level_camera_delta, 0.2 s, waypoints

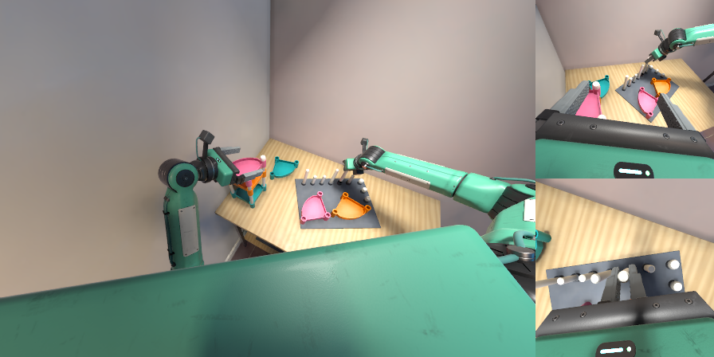R 396 706 537, 0 90 44, 100 -1 3, 14. L -66 436 362, 70 44 57, 63 0 -78, 110. Base. Camera 1651, 0 83 56, 100 0 0

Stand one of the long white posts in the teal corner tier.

R489477513500499500486 L500500500500500500500 B500500500
